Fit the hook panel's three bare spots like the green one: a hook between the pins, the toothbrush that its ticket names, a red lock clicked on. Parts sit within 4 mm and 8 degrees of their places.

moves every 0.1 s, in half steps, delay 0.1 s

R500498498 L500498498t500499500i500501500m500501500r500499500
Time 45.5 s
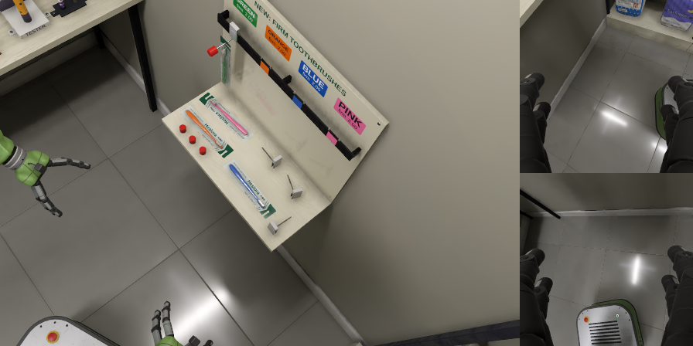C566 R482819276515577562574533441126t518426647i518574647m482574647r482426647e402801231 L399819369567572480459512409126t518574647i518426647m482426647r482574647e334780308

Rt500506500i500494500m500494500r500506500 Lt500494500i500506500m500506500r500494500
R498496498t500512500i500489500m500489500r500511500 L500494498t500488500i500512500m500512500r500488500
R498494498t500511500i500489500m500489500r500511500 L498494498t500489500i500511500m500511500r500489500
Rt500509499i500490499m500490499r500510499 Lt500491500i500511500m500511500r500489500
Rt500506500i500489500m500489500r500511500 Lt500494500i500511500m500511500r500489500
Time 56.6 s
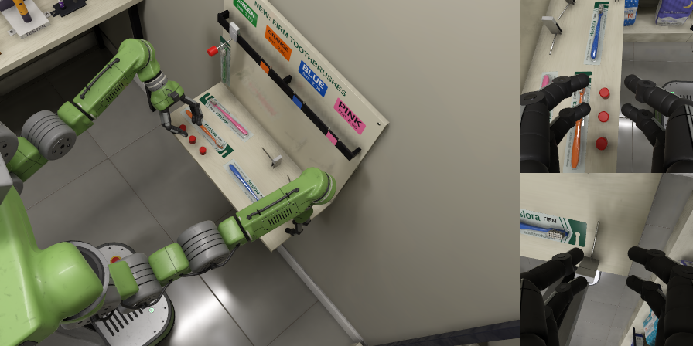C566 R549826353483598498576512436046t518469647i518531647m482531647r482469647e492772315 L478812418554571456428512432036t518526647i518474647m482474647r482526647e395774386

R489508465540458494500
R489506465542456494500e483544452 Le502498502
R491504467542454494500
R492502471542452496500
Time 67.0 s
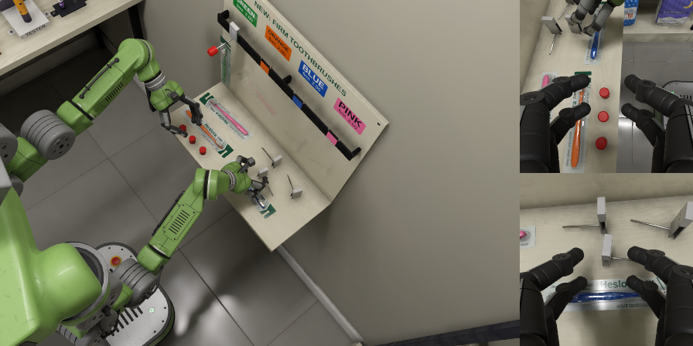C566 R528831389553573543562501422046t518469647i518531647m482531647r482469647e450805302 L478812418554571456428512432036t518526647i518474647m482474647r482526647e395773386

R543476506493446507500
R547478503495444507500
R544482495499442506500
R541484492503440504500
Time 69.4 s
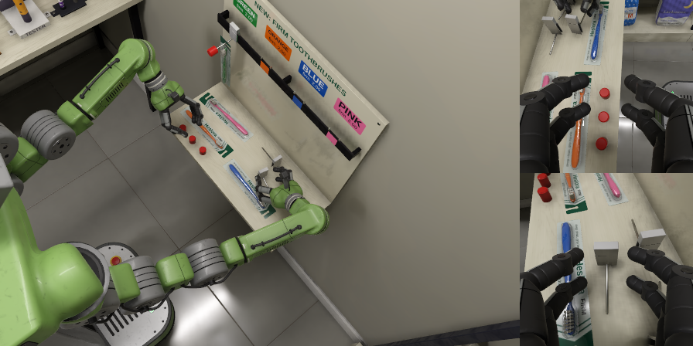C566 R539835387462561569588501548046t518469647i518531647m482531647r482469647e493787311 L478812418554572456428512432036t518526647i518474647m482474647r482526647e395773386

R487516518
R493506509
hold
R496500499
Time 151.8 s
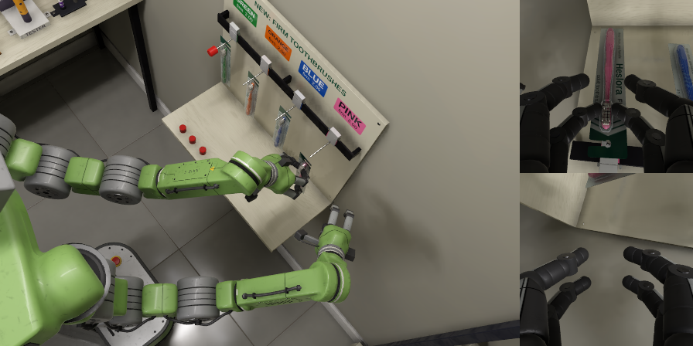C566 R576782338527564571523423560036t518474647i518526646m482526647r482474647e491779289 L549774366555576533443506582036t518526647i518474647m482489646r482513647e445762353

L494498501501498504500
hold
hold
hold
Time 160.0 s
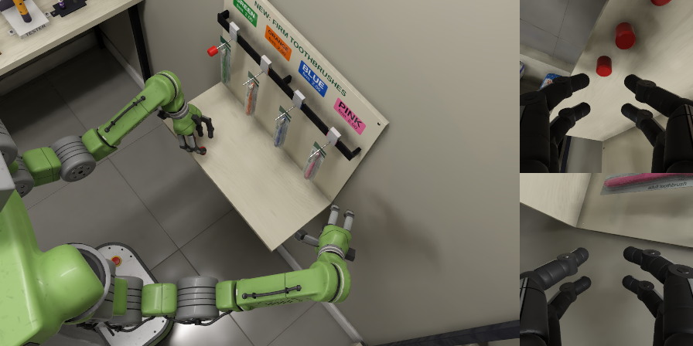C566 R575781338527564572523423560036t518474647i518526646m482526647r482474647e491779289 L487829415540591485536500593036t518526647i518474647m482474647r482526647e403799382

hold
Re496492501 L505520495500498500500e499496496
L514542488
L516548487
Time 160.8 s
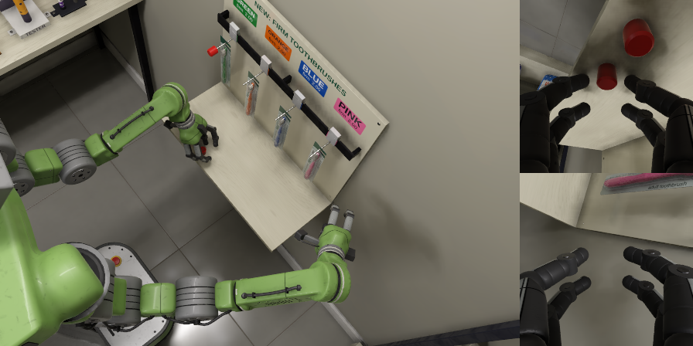C566 R576781338527564572523423560036t518474647i518526646m482526647r482474647e490778289 L491839412539591485535500594036t518526647i518474647m482474647r482526647e404800380

hold
L496500501t500497500i500503500m500503500r500497500
L498504498t500495500i500505500m500505500r500495500
Lt500495500i500505500m500505500r500495500
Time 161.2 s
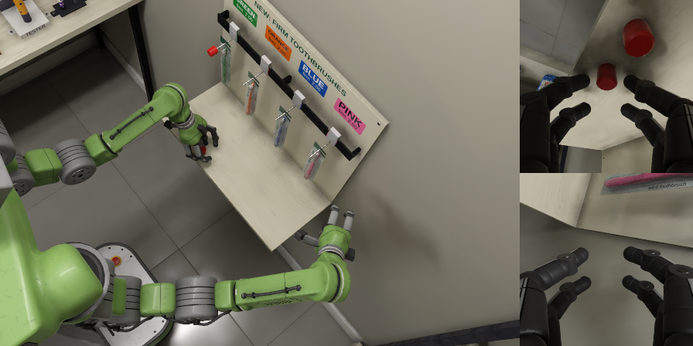C566 R575781338527564572523423560036t518474647i518526646m482526647r482474647e490778289 L491839412540591486535500594033t518525647i518475647m482475647r482524647e403800380

Lt500495500i500505500m500505500r500495500
Lt500495500i500505500m500505500r500495500
Lt500495500i500505500m500505500r500495500
Lt500495500i500505500m500505500r500495500
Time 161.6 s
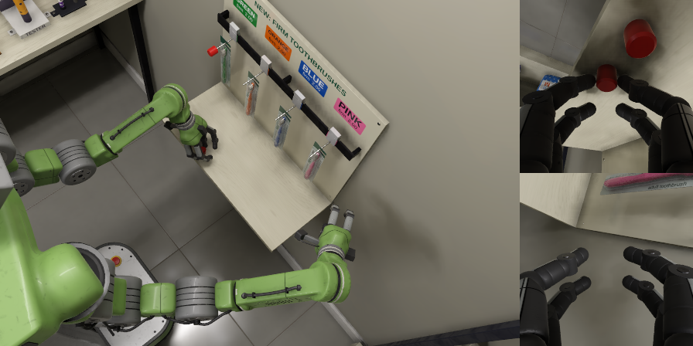C566 R575781338527564572523423560036t518474647i518526646m482526647r482474647e490778289 L492840412539591486535500594022t518519647i518481647m482481647r482519647e403800380

Lt500499500i500501500m500505500r500495500
L498500500m500505500r500495500
Lt500500499i500500499m500505500r500495500
Lm500505500r500495500
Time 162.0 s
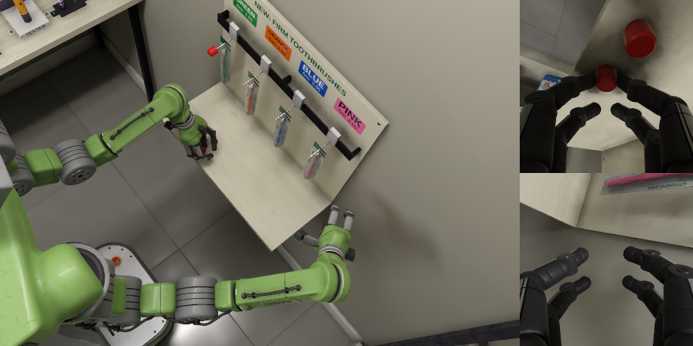C566 R575781338527564572523423560036t518474647i518526646m482526647r482474647e490778289 L492840412540591486535500594020t518517647i518481647m482487647r482513647e403800380

Lm500505500r500495500
L498494500500500498500m500505500r500495500
L498472500503500495500r500497500
L502448500509502493500t500485494i500521491m500519489r500481489
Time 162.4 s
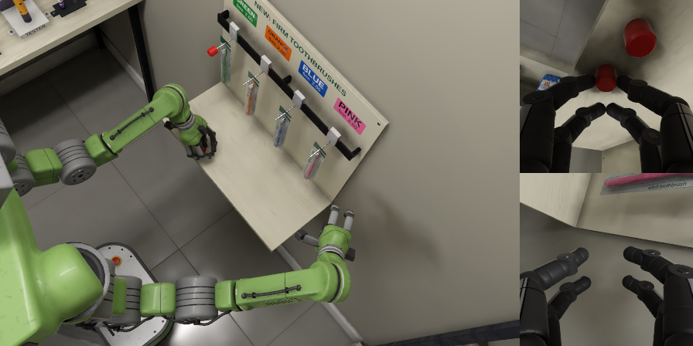C566 R575781338527564572523423560036t518474647i518526646m482526647r482474647e490778289 L492839412540590486535500594021t518517647i518481647m482492647r482507647e403800380

L516428485524508484500t500472485i500540477m500536473r500464473
L530416471537512474500t500464476i500549463m500545458r500455458
L544412455544514469500t500465477i500548464m500544460r500456460
L552410445544514467500m500544461r500456461
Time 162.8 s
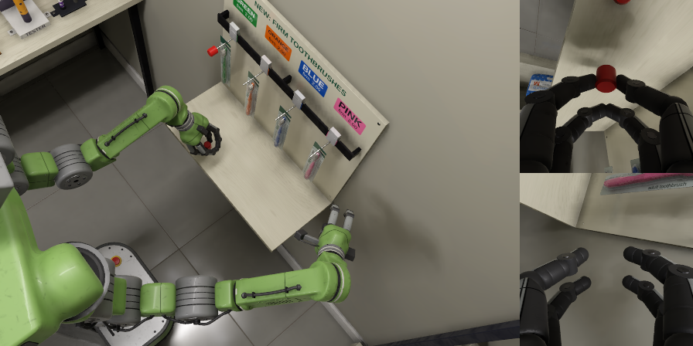C566 R575781338527564572523423560036t518474647i518526646m482526647r482474647e490778289 L497824409551586500539477589015t518514645i518484645m482496645r482504645e402800377

L557414439542512469500
L559418436540512470500
L560418432540512470500
L560418430540512470500
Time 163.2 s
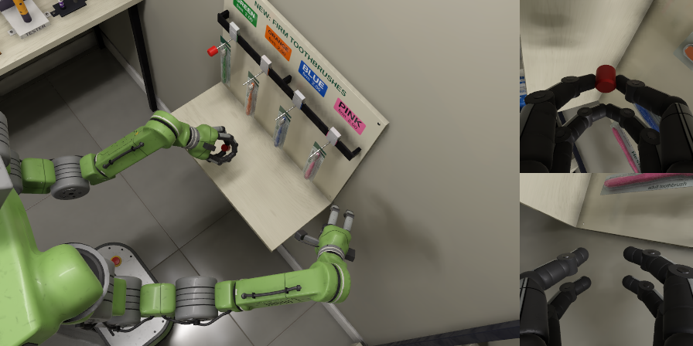C566 R575781337527564572523423560036t518474647i518526646m482526647r482474647e490778289 L510806397569570518538444574014t518514645i518484645m482496645r482504645e402802370

L558420430538512472500
L558420430538512472500
L560422430538512472500
L560422428538512470500
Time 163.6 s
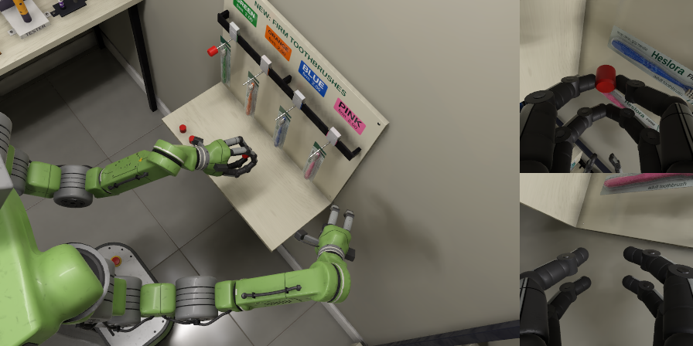C566 R575781338527564572523423560036t518474647i518526646m482526647r482474647e490778289 L521792384581552527531423555014t518514645i518484645m482496645r482504645e406802364

L560424430540514470500
L560426432540514470500
L561430438540512470500
L561436448540512470500
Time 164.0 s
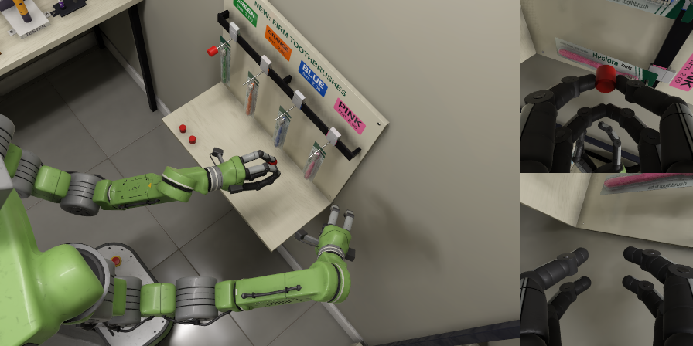C566 R575781338527564572523423560036t518474647i518526646m482526647r482474647e490778289 L535775370592526530517406528014t518514645i518484645m482496645r482504645e413801358

L555450465536512472500
L546464485531510477500
L537480504520506485500
L529490518511504490500
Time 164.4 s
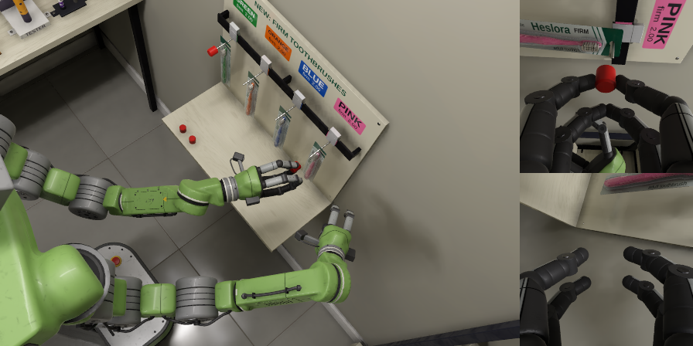C566 R576781337527564572523423560036t518474647i518526646m482526647r482474647e490778289 L548763361597499526499400500014t518514645i518484645m482496645r482504645e419799355

L515496516
hold
hold
hold
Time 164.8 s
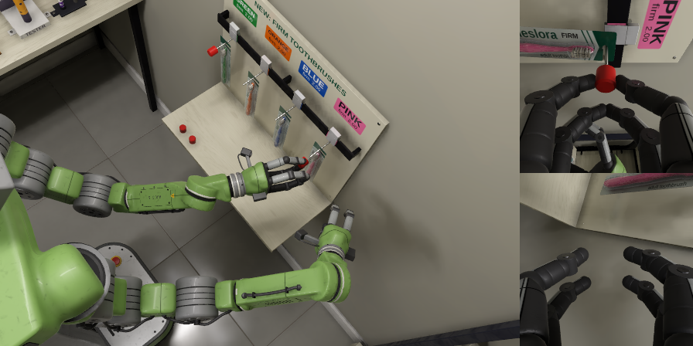C566 R575781338527564572523423560036t518474647i518526646m482526647r482474647e490778289 L552763364597496525496400497014t518514645i518484645m482496645r482504645e421798356

L501496504498500502500
L507496509499500504500
L510496513
L512498512
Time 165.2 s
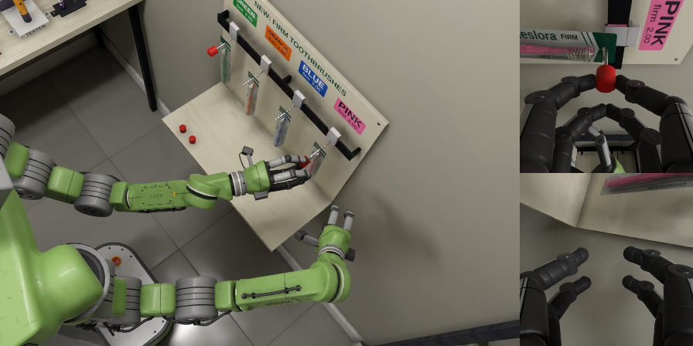C566 R575781337527564572523423560036t518474647i518526646m482526647r482474647e490778289 L553762365597498525498400498014t518514645i518484645m482496645r482504645e422798357

L510496513
L508496511
L503498506
hold
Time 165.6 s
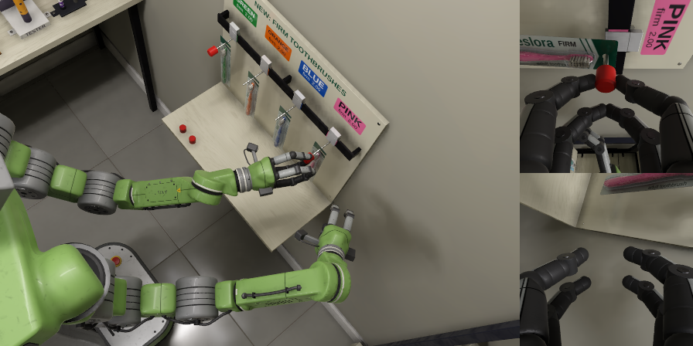C566 R575781338527564572523423560036t518474647i518526646m482526647r482474647e490778289 L556762367597498525498400498014t518514645i518484645m482496645r482504645e425796357

L496498501
hold
L498498502
L505498507
L510498513
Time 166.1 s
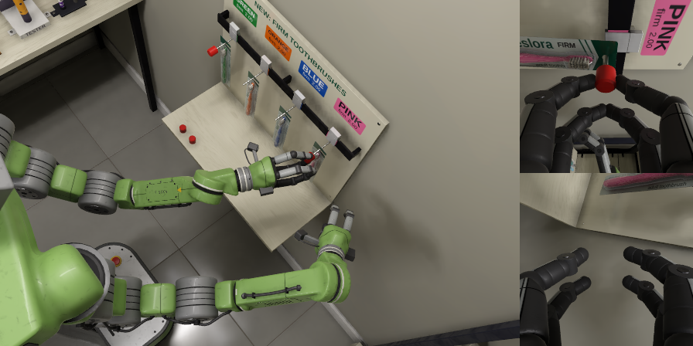C566 R575781338527564572523423560036t518474647i518526646m482526647r482474647e490778289 L556762367597498525498400498014t518514645i518484645m482496645r482504645e425796358

L512498514t500467479
L515498516
hold
hold
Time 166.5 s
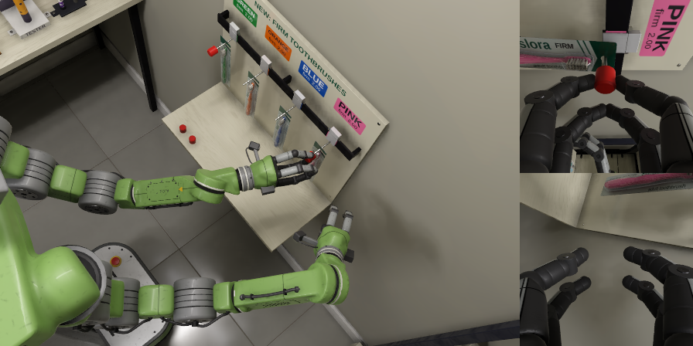C566 R575781337528564572522423560036t518474647i518526646m482526647r482474647e490778289 L557761368597498525498400498014t518513644i518483645m482496645r482504645e426795358

hold
hold
L501502506
L494504499
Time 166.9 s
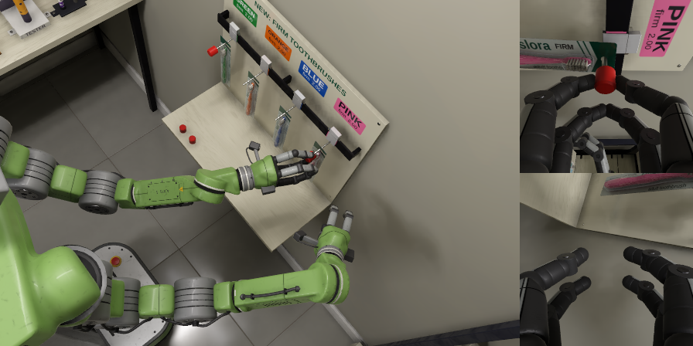C566 R575781337527564572522423560036t518474647i518526646m482526647r482474647e490778289 L557761368597498525498400498014t518514644i518483645m482496645r482504645e426795358

L491502495
L487500494
hold
L489498496t500466478
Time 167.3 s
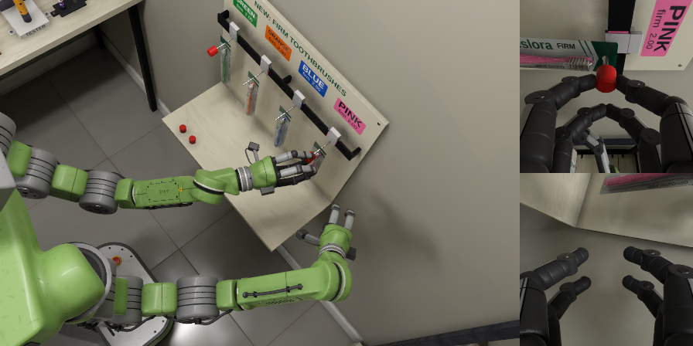C566 R576782338527564571523424560036t518474647i518526646m482526647r482474647e490778289 L556762368597498525498400498014t518514645i518484645m482496645r482504645e425796358

hold
hold
Lt500482490i500532482m500529480r500471480
Lt500517499i500491499m500489501r500511501
Lt500520498i500490498m500488501r500512501
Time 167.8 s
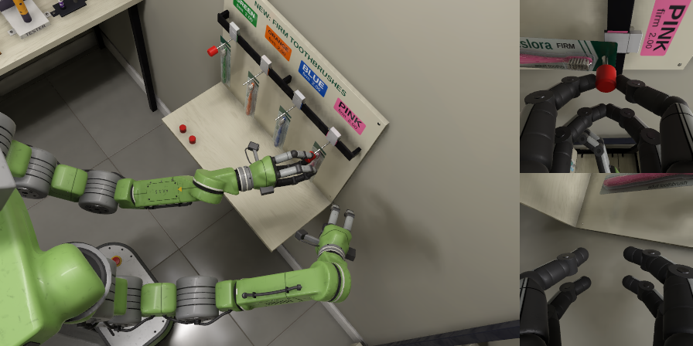C566 R576781338527564572523423560036t518474647i518526646m482526647r482474647e490778289 L556762367597498525498400498015t519515645i518484645m482495645r482505645e425796358

Lt500520498m500487502r500513502
Lt500505500i500489501m500485502r500515502
Lt500494502i500496502m500488501r500512501
Lt500491503i500499502m500492500
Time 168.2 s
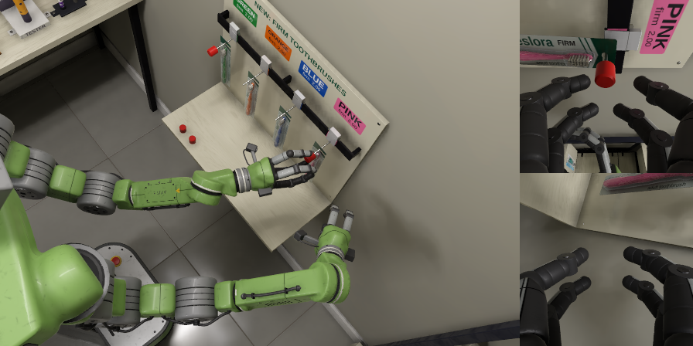C566 R575781337527564572523423560036t518474647i518526646m482526647r482474647e490778289 L555762366597498525498400498046t519536643i518474644m482482646r482518646e424796357

Li500502502
Lt500497501r500501500
hold
hold
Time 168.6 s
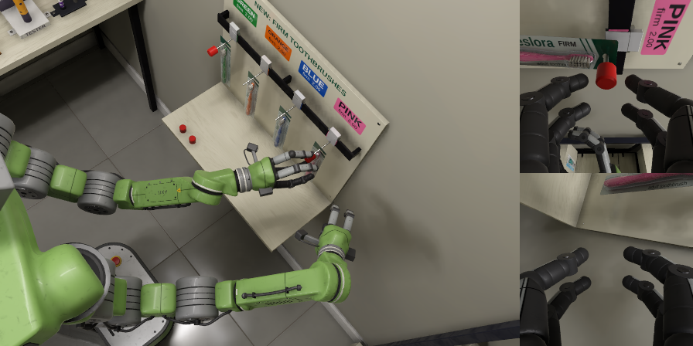C566 R576782338527564572523423560036t518474647i518526646m482526647r482474647e490778289 L555762367597498525498400498038t519527646i518473646m482474646r482526647e424796357

hold
L475500484
L457502468496498501500
L449504473478492503500
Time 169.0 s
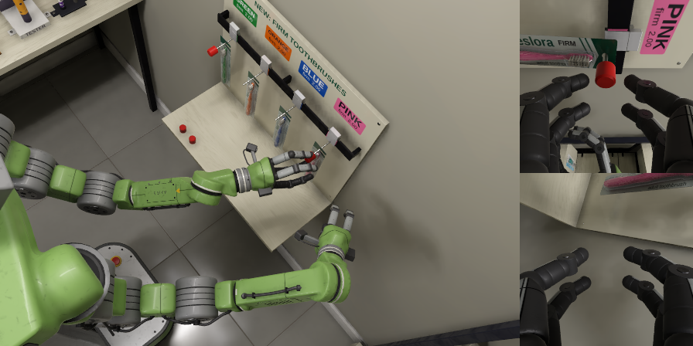C566 R576781338527564572523423560036t518474647i518526646m482526647r482474647e490778289 L554762366597498525498400498036t519526646i518474647m482474646r482526647e423797357

L454506491460486506500
L460512514446480506500
L462518532440474507500
L463520548438472505500
